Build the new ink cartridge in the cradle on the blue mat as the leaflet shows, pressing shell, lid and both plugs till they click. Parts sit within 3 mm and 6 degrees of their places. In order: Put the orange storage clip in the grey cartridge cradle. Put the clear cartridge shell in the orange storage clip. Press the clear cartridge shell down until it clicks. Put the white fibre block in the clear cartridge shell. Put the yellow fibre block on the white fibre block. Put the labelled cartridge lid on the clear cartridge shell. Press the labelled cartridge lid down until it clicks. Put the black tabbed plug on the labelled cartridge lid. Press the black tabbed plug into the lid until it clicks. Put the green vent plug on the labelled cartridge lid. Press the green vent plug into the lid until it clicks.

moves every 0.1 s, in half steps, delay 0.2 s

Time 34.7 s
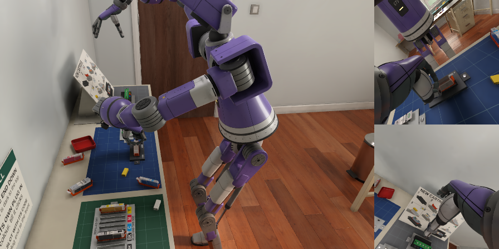C532 R411583587500600500401500483096t515488623i521606624m504606625r487607622e500543627 L450681505508600502402509483000t518462607i519448608m506457574r490460566e471614457

L500518502t500498498i500503498
L502524500t501493495i502509495m500500498r500499498
L502528500t502489492i503513492m500500497r500500497
L500530500t502486492i503514492m500500497
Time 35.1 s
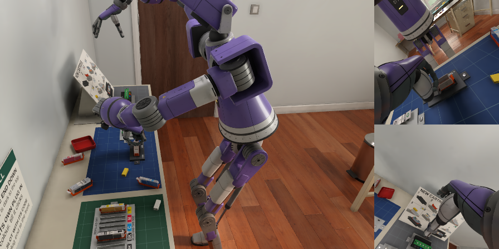C532 R411583587500600500401500483096t515488623i521606624m504606625r487607622e500543627 L450682505509600501402509483000t518459605i519448607m506457574r490460566e472614459

Lm500500497r500500497
Lm500500497r500500497
Lm500500497
Lm500500497r500500497
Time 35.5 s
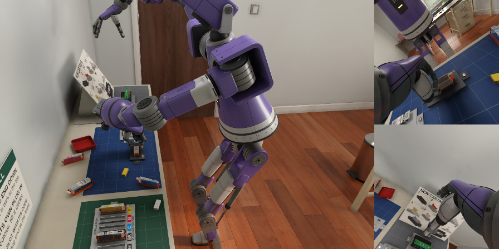C532 R411584587500600500401500483096t515488623i521606624m504606625r487607622e500543627 L450683505509600501402509483000t518459604i520449605m507456570r490460562e472615459

hold
Lm500500497r500499497
L500524500t502487494i503513494
L500512500t501495498i501505498m500500501r500500501
L500498498t500506503i499492502m500502504r500501506
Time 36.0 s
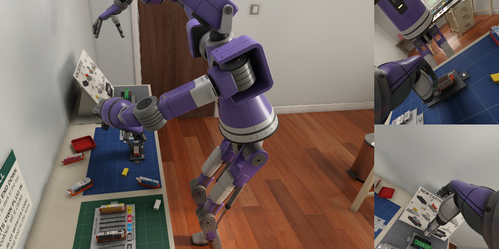C532 R411584587500600500401500483096t515488623i521606624m504606625r487607622e500543627 L450683505509600501402509483000t518460604i520449605m507456566r490459558e472615459

L500486498502498500500t500512503i498484503m500500507
L503474492500492500500t499513503r500501506
L508474479500480500500t499510502m499499505r500500504e507488448
L512482464500466500500t499504500i499497500
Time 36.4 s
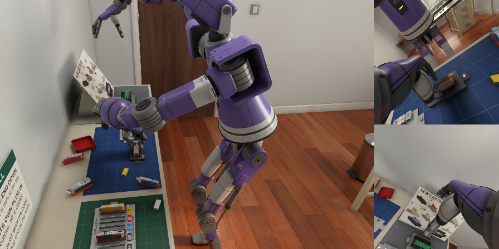C532 R410583587500600500401500483096t515488623i521606624m504606625r487607622e500543627 L450680504508600501402508481008t518469607i518436608m507457572r490460564e472614455

L519492450500452500500
L524498441500440500500
L526500433502432500500
L527500427502426500500e580500376
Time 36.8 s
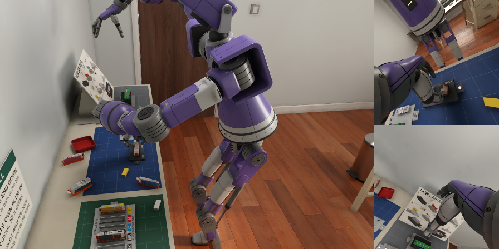C532 R410583587500600500401500483096t515488623i521606624m504606625r487607622e500543627 L454677495507600503413507451013t517473607i517433608m506457574r490460566e478614436

L529502426500424500500e591492384
L529502424500424500500e602486394
L529500426500424500500e605480407
L529500424498422500500
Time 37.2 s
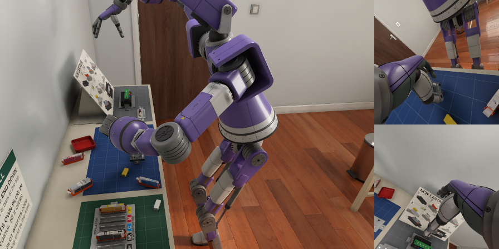C532 R411583587500600500401500483096t515488623i521606624m504606625r487607622e500543627 L459677480503600506451507413013t517473607i517433608m506457574r490460566e497613412

L529502426498424500500
L529502426500424502500
L529502428500426500500
L529500428500426500500
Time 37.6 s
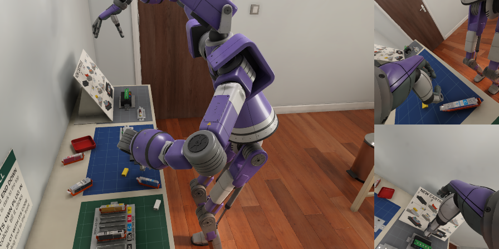C532 R411583587500600500401500483096t515488623i521606624m504606625r487607622e500543627 L465677464499600506506506400013t517473607i517433608m506457574r490460566e520606396

L527502426498424500500
L527502427498426500500
L526502433500430500500
L522500443500438500500
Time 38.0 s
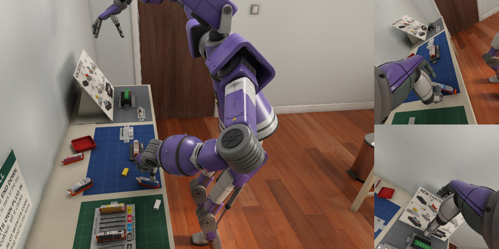C532 R411583587500600500401500483096t515488623i521606624m504606625r487607622e500543627 L471678448497600503557504418013t517473607i517433608m506457574r490460566e538595390

L521500447500444498500
L519500450500448498500
L519500450500448500500
L516500456500452500500
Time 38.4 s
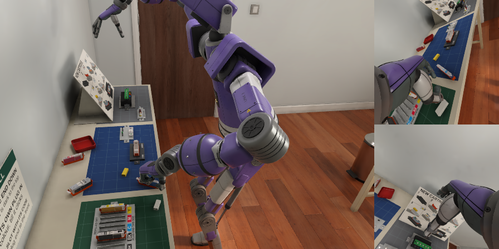C532 R411583587500600500401500483096t515488623i521606624m504606625r487607622e500543627 L476678437497600502586504449013t517473607i517433608m506457574r490460566e547587389

L511500459500456500500
L507506471500466500500
L505510481500480500500
L504510490500490500500
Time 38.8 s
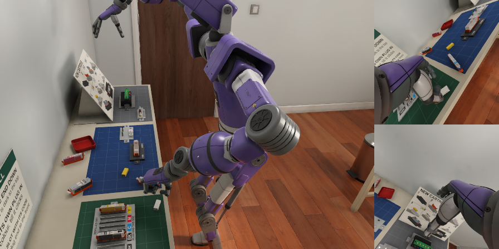C532 R411583587500600500401500483096t515488623i521606624m504606625r487607622e500543627 L479678428496600501597504476013t517473607i517433608m506457574r490460566e550582389

hold
hold
hold
L498514500
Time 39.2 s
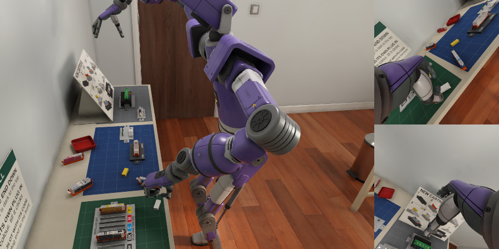C532 R411583587500600500401500483096t515488623i521606624m504606625r487607622e500543627 L479679427496600501598504481013t517473607i517433608m506457574r490460566e550583389

L498528500
L498540500
L498546500500498500500
L498538500
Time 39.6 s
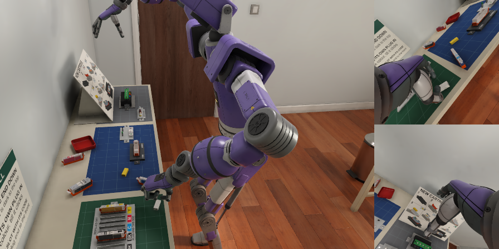C532 R411583587500600500401500483096t515488623i521606624m504606625r487607622e500543627 L479685427496600501598504481013t517473607i517433608m506457574r490460566e549586389

L500526500
L500512500
hold
hold
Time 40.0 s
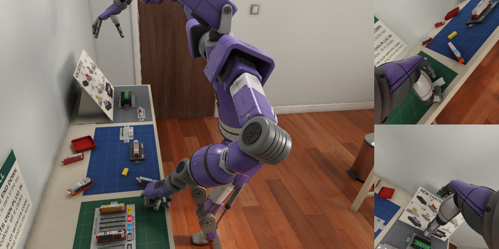C532 R411583587500600500401500483096t515488623i521606624m504606625r487607622e500543627 L478690427496600501598504482013t517473607i517433608m506457574r490460566e547591390

Lt501497500i501503500
Lt501495500i501505500
Li501505500
Li500505500
Li500505500
L500502500t499499500i500505500
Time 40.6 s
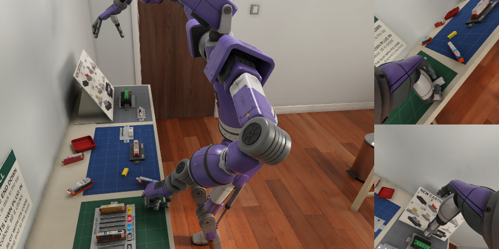C532 R411583587500600500401500483096t515488623i521606624m504606625r487607622e500543627 L478690427496600501598504482007t518469607i518437608m506457574r490460566e547591390

Lt500498500i501506500
Lt500501499i500501499
Lt500498498i500503498m500500498r500500498
Lm501500497r500500497
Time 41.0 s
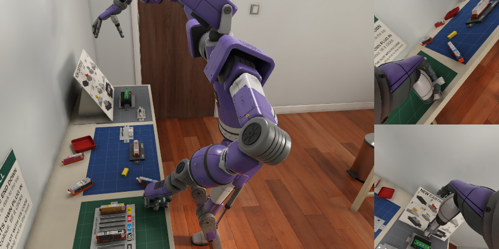C532 R411583587500600500401500483096t515488623i521606624m504606625r487607622e500543627 L478690427496600501598504482004t518468607i518441609m506457574r490460566e547591390

L500498500t501496499i501503499
L500486500i501504498m500500497r500500497
L500472502t500498499m500500497r500500497
L499454506m500500497
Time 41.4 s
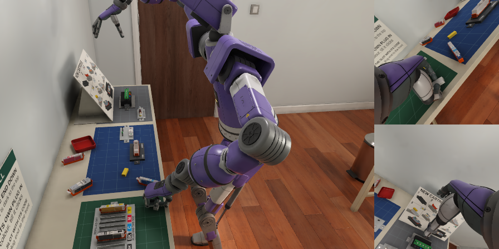C532 R411584587500600500401500483096t515488623i521606624m504606625r487607622e500543627 L479690427496600501598504481004t518467607i518441608m507457571r490460564e547590389

L496442511m500500497r500499498
L489446527500496502500
L482458544499494504500
L476476559499492506500m500499499r500499498
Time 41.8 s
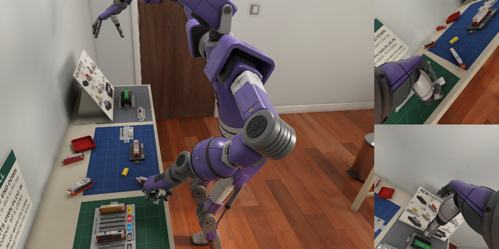C532 R411583587500600500401500483096t515488623i521606624m504606625r487607622e500543627 L478680429496600500598504482004t518468607i519441608m506457568r490459561e549584389

L472490570499490506500
L467498586499488508500e449578512
L463500595497486508500e435594521
L460500603496486510500e427608536
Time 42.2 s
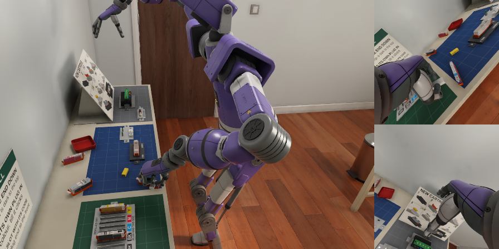C532 R411584587500600500401500483096t515488623i521606624m504606625r487607622e500543627 L473676442492600499599508488004t518468607i519441608m506456566r490458559e543595390

L460500605496484510500e424614554
L460500605496484510500e421612568
L460500605496486510500e423606584
L460502603496486510500e424598597
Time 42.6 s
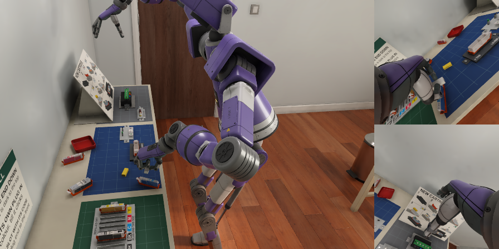C532 R411583587500600500401500483096t515488623i521606624m504606625r487607622e500543627 L464675463486599496599514499004t518468607i519441608m506456566r490458559e527618401

L460500601494486509500e431584606
L463500597494486509500e437568607
L467500588497488508500e448550601
L474502569497490506500e462534579
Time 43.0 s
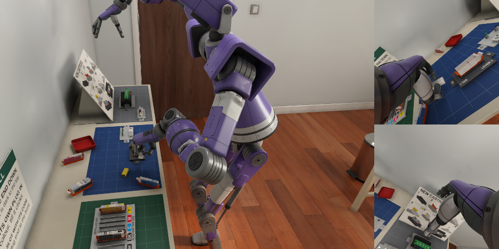C532 R411583587500600500401500483096t515488623i521606624m504606625r487607622e500543627 L455675485480598491597521509004t518468607i519441608m506456566r490458559e512636422

L481502550497494504500
L489510531500496502500
L495516517500498502500
L499514506
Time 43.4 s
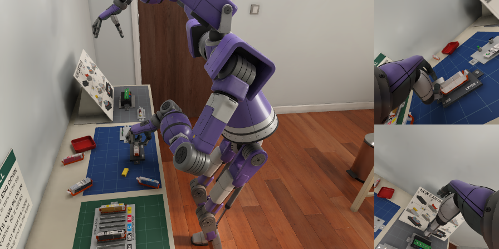C532 R411583587500600500401500483096t515488623i521606624m504606625r487607622e500543627 L450676498477597487596524514004t518468607i519441608m506456566r490458559e506641435

hold
hold
hold
L498504500509500497500
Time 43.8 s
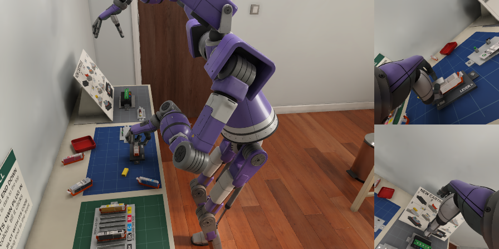C532 R411583587500600500401500483096t515488623i521606624m504606625r487607622e500543627 L450678499477596487596525515004t518468607i519441608m506456566r490458559e507642436

L498508500513500494500
L498508500511500496500
L500508500
L504506503
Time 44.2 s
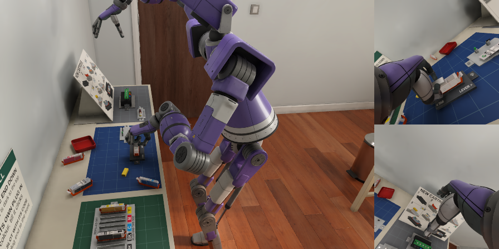C532 R411583587500600500401500483096t515488623i521606624m504606625r487607622e500543627 L449679499479598493596522516004t518468607i519441608m506456566r490458559e508642435

L505502505500500498500
L500504502511500484500
L494506497519498471500
L493506495517498472500
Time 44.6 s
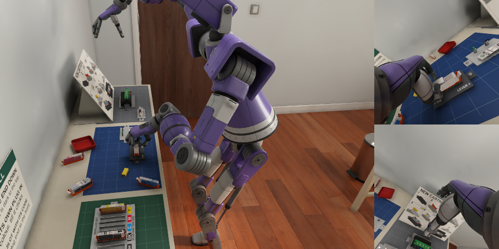C532 R411584587500600500401500483096t515488623i521606624m504606625r487607622e500543627 L450680500481598495597520517004t518468607i519441608m506456566r490458559e508642435

L494506497511500484500e490490490
L498504500506500491500
hold
hold
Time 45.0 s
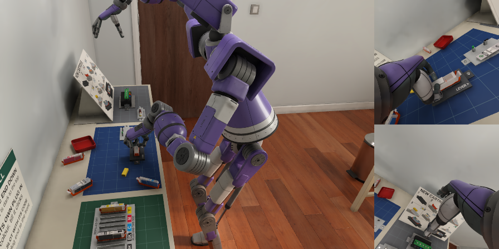C532 R411584587500600500401500483096t515488623i521606624m504606625r487607622e500543627 L449682500497600505598502519004t518468607i519441608m506456566r490458559e507640433

hold
Lt500499499i500502499
Lt499500500i500501500
Lt500501500i500499500
Lt500502500i500498500
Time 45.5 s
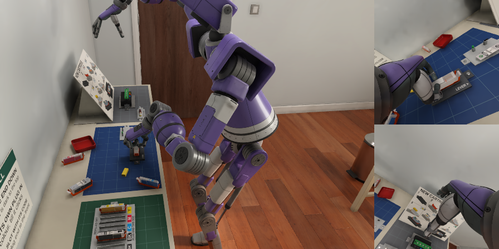C532 R411583587500600500401500483096t515488623i521606624m504606625r487607622e500543627 L450682500498600506598500519004t518468607i518441608m506456566r490458559e507640433

Lt501503500i500497500
Lt500506501i499492500m500501503r500501503
Lt500504500m500501505r500501505
Lt499502499m500500506r500501505
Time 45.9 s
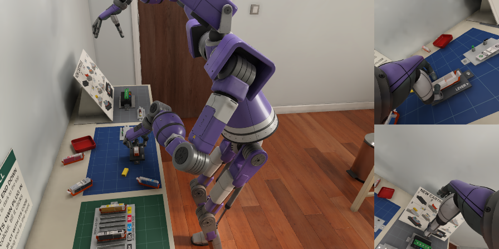C532 R411583587500600500401500483096t515488623i521606624m504606625r487607622e500543627 L450682500498600506598501519011t518472607i518436608m506456568r490459560e507640433

Lm500500505r500501504
Lr500500503
L500494498r500500502
L500484498
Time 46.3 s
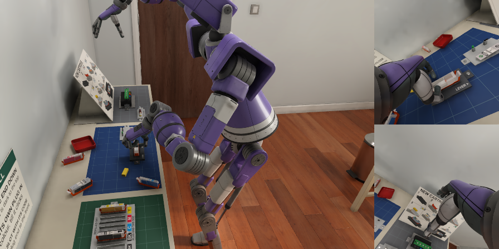C532 R411584587500600500401500483096t515488623i521606624m504606625r487607622e500543627 L450682500498600506598500519014t517473606i517433608m506457574r490460565e507640433

L497478493500502500500
L496480487500504500500
L494488475498508502500
L490494462498512502500
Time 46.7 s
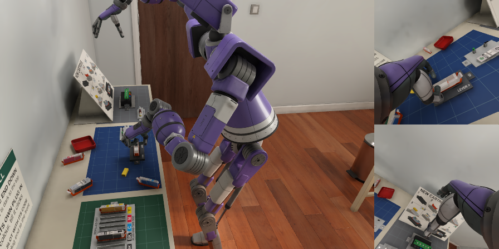C532 R411584587500600500401500483096t515488623i521606624m504606625r487607622e500543627 L449678498498600506599501517014t517473606i517433608m506457574r490460566e506639431

L487498445498518502500
L482500426496522501500
L482500418496524501500
L480500417495524503500e524444429
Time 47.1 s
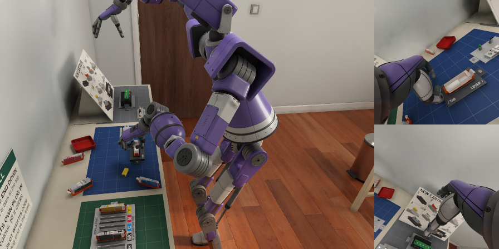C532 R411584587500600500401500483096t515488623i521606624m504606625r487607622e500543627 L447677487498600503600502505014t517473606i517433608m506457574r490460566e509633420

L482498428495522503500
L488500443496518501500
L492504462498512500500
L494510477500506500500
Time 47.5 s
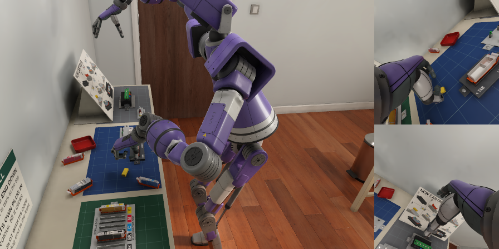C532 R411583587500600500401500483096t515488623i521606624m504606625r487607622e500543627 L443677471496600500599504488014t517473606i517433608m506457574r490460566e514623408

L498510489
hold
hold
L500500500
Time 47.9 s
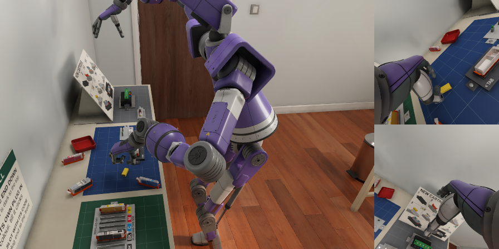C532 R411583587500600500401500483096t515488623i521606624m504606625r487607622e500543627 L442679469496600501599504487014t517473606i517433608m506457574r490460566e516622406

hold
L500508500
L500520500
L500534502
L500544500
L500544500
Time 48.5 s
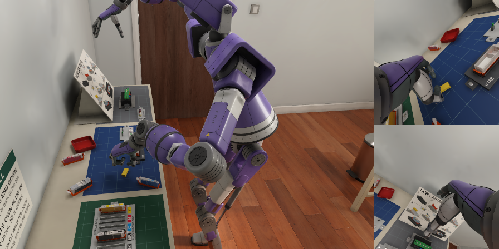C532 R411583587500600500401500483096t515488623i521606624m504606625r487607622e500543627 L442683469497600501599503487014t517473606i517433608m506457574r490460566e516623407

L502534500
L500520500
L500510500
hold
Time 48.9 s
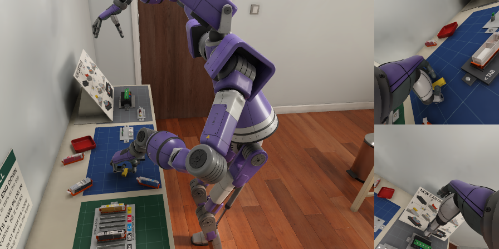C532 R411583587500600500401500483096t515488623i521606624m504606625r487607622e500543627 L442690469497600501599504487014t517473606i517433608m506457574r490460566e517626409

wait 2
Lt500495500i500505499
hold
Li500505500
Li500505500
